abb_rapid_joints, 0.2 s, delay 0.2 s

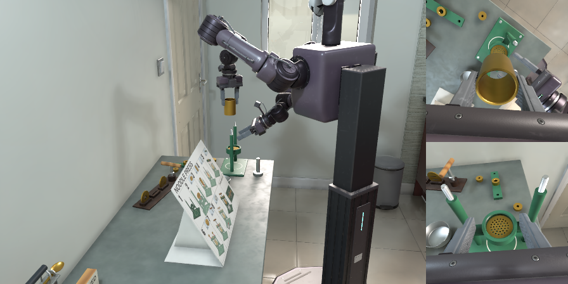R joints 93 3 -131 111 1 -52 -64, 411 172 173, 57 63 -53, 74 -67 0, 64. L joints 136 39 -129 112 -71 29 -38, 455 201 328, 0 0 -100, -23 -97 0, 54. Torso joints 854. Base. Camera -1018 1195 809, 80 -49 -36, -53 -85 -3
T_ROB_R: MoveAbsJ [92.9,2.7,-131.4,110.6,1.4,-51.6,-64.4], vmax, fine, tool0;
T_ROB_R: g_MoveTo 63.7;
T_ROB_L: MoveAbsJ [135.5,39.3,-129.0,111.9,-70.8,28.6,-38.0], vmax, fine, tool0;
T_ROB_L: g_MoveTo 53.7;
Set_torso [853.5];
Set_base [0.0,0.0,0.0];

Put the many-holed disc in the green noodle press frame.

T_ROB_R: MoveAbsJ [100.3,10.2,-134.1,128.1,4.6,-58.6,-66.0], vmax, fine, tool0;
T_ROB_L: MoveAbsJ [133.4,41.3,-129.1,116.4,-69.1,24.6,-35.3], vmax, fine, tool0;
T_ROB_L: g_MoveTo 43.7;
Set_base [0.0,0.1,0.0];
